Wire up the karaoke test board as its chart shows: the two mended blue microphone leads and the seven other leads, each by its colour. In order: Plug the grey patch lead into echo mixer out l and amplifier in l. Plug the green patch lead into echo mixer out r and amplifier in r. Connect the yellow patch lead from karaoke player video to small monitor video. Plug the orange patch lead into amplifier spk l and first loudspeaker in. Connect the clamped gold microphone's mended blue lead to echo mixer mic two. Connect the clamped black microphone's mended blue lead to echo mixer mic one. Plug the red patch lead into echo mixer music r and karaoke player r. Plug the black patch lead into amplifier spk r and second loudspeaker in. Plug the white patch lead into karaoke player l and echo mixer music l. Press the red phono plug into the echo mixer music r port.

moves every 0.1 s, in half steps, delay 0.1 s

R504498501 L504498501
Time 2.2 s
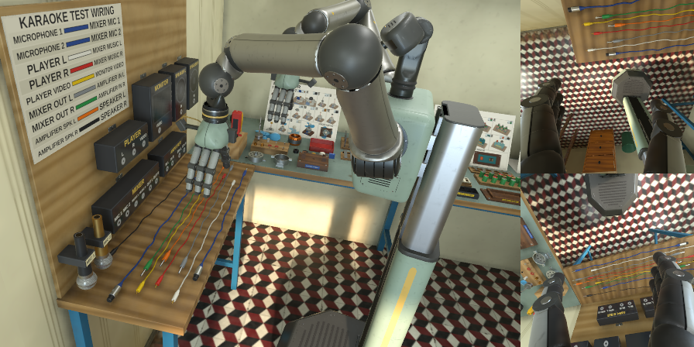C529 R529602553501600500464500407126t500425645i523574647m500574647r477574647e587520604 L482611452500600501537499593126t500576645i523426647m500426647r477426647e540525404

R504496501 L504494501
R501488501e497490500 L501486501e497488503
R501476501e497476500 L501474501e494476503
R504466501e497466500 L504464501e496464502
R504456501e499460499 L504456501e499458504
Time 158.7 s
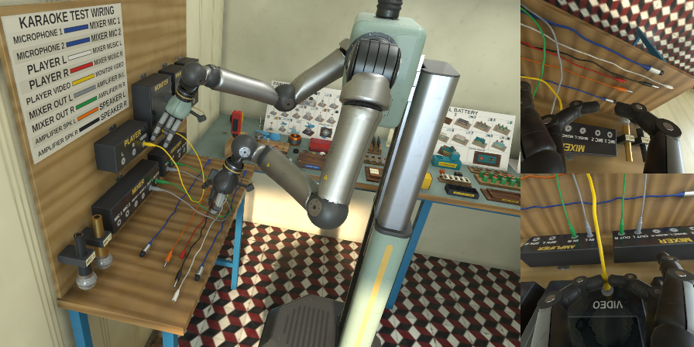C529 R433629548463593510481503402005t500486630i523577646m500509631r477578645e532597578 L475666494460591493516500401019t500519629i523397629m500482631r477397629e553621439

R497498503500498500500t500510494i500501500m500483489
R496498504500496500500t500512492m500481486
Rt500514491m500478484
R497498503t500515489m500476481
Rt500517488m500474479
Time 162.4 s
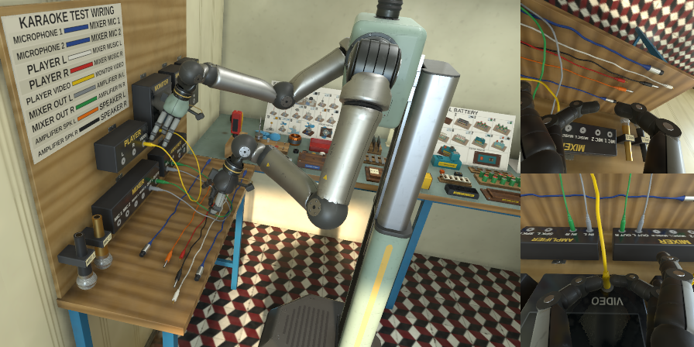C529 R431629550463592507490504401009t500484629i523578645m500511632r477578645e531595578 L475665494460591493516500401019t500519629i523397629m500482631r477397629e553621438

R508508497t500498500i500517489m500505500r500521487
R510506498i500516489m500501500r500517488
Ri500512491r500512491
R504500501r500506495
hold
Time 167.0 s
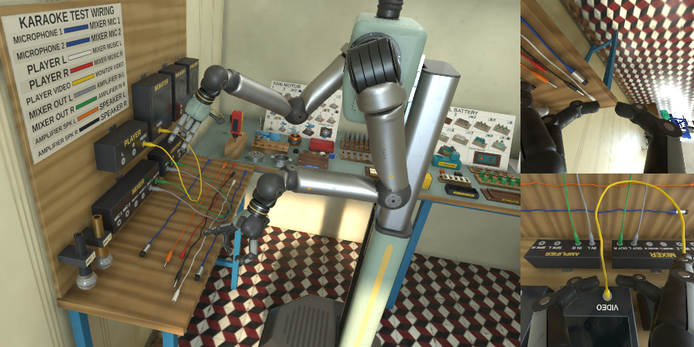C529 R450629546456589509488504401021t500480628i523597634m500519630r477600632e546610579 L498679452462588472572509432020t500520629i523397629m500482631r477397629e603622468

R589544519497524506500i500504496m500499500 L512506481493490502500
R579546529497530503500i500503497r500501499 L508504488496492502500
R568544535497534500500
R562544538497536500500
R557544539497536500500
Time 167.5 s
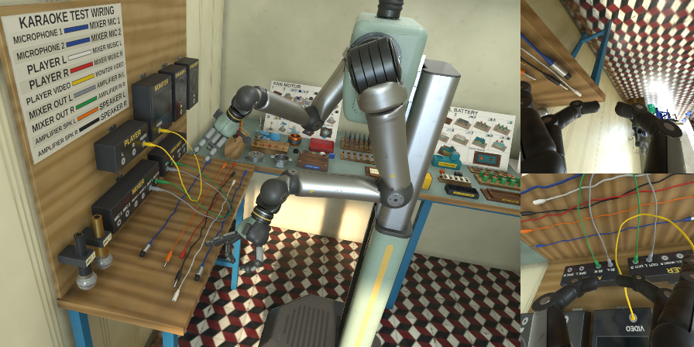C529 R472640552453587519465501406020t500480628i523602630m500518630r477602630e563620593 L501680447463585463578507438020t500520629i523397629m500482631r477397629e604622469

R553544540496536502500
R550542540496536502500
R544542541497534500500
R540542542497534500500r500502498
R536542541496536502500
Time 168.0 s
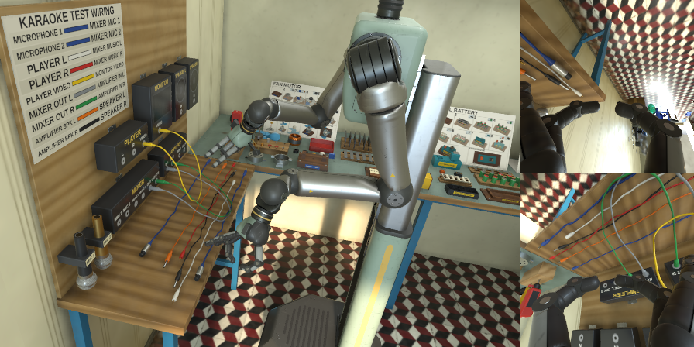C529 R487653563461587531435498424020t500480628i523602629m500518630r477601630e571621606 L501680447463585463578507438020t500520629i523397629m500482631r477397629e604622469

R531542543494536500500
R529544543496534499500
R524542544497534500500
R522542544496536502500
R520542543496536502500
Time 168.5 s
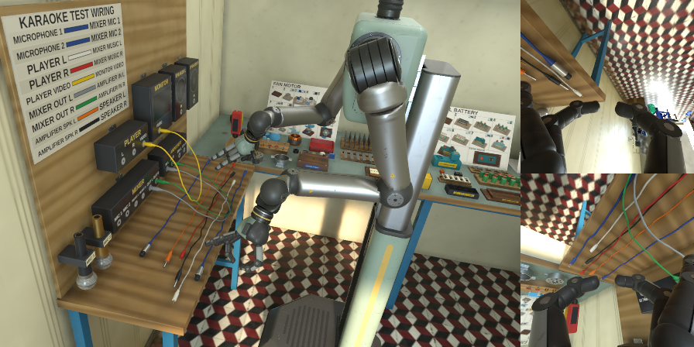C529 R495665575473588539414496450020t500480629i523602629m500518630r477601631e577620612 L501680447463585463578507438020t500520629i523397629m500482631r477397629e604622469

R519542545497534500500
R515538543497532500500
R514534538497528503500
R513528531497524503500
R510522525499518501500
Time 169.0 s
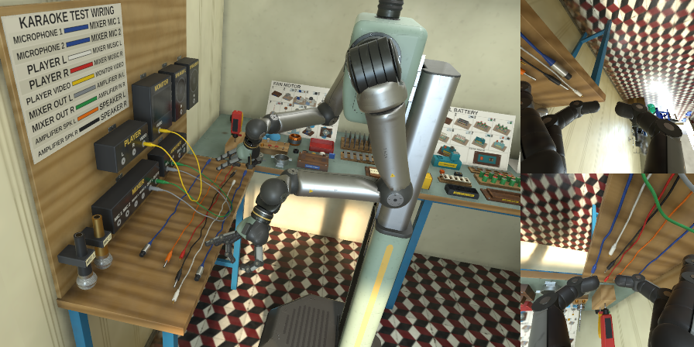C529 R500676587485589543402493480020t500480629i523602629m500518630r477601631e581620615 L501680447463585463578507438020t500520629i523397629m500482631r477397629e604622469

R506514517500512500500
R505508510500508500500
hold
hold
hold
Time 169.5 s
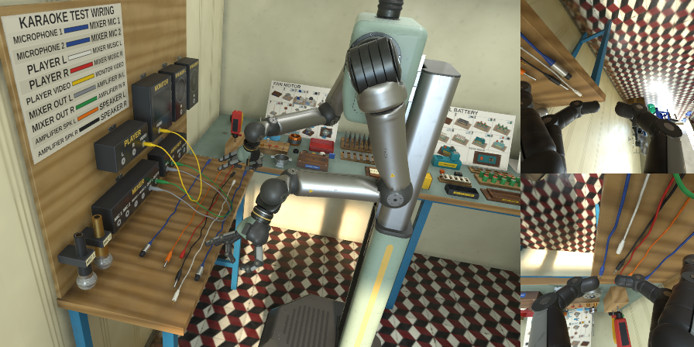C529 R501680591490589544401493491020t500480629i523602629m500518630r477601631e582621615 L501680447463585463578507438020t500520629i523397629m500482631r477397629e604622469

hold
hold
R500498497 L501500499
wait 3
B504499498
B514494493
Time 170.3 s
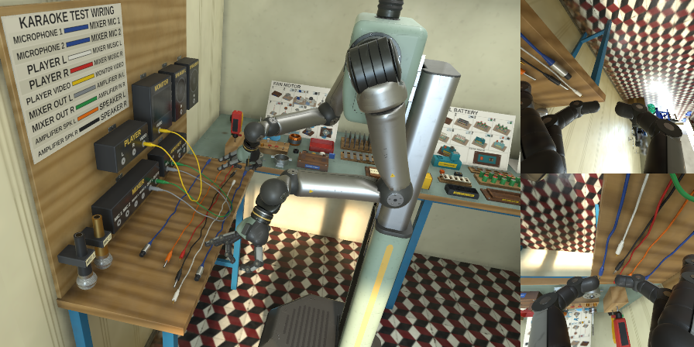C529 R501680591490589544401493491020t500480629i523602629m500518630r477601631e582621615 L500681447463585463578507438020t500520629i523397629m500482631r477397629e604622469

B528488486
B540483481
B547480478
B548480477
B541483480
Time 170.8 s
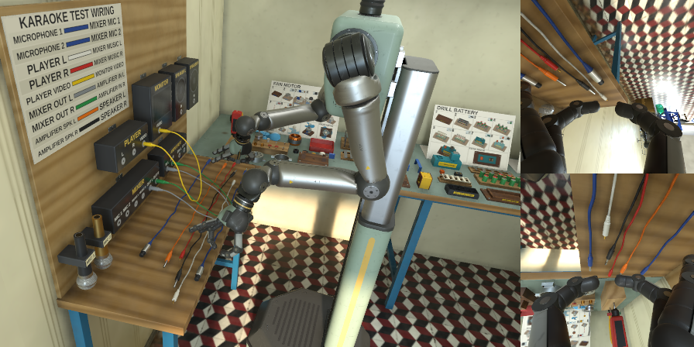C529 R491680607492589545400493496020t500480629i523602629m500518630r477601631e573620627 L482681463461585466574507434020t500520629i523397629m500482631r477397629e586622480

B530487485
B515493492
hold
hold
R501498496500500500500
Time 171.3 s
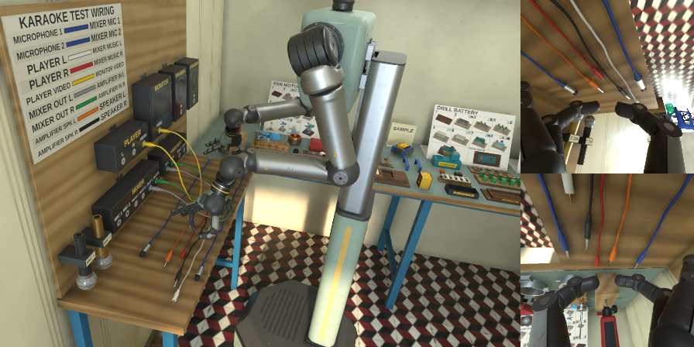C529 R483680622494589544400493501020t500480629i523602629m500518630r477601631e567621637 L468680479460585467571507430020t500520629i523397629m500482631r477397629e574621490

hold
hold
hold
hold
hold
